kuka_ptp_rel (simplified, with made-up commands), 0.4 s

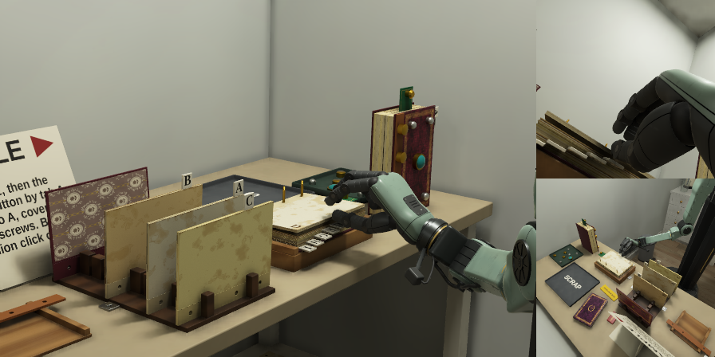R joints 6 -3 78 126 -58 -123, 596 142 90, 73 62 -28, 22 18 96, 9, tips 21 42 148, 31 70 150, 10 71 150, -14 52 67. Torso joints 653. Base. Camera -849 543 535, 95 -18 -26, -18 -98 1

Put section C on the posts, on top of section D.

PTP_REL {A1 -0.31, A2 -4.68, A3 18.89, A4 -22.30, A5 10.03, A6 23.86}
GRIP(8.0)
SET_thumb({thumb_x -1.1, thumb_y 0.3, thumb_z -0.1})
SET_middle({middle_x -1.0, middle_y -0.1, middle_z 0.0})
SET_ring({ring_x 0.0, ring_y -3.3, ring_z 8.5})
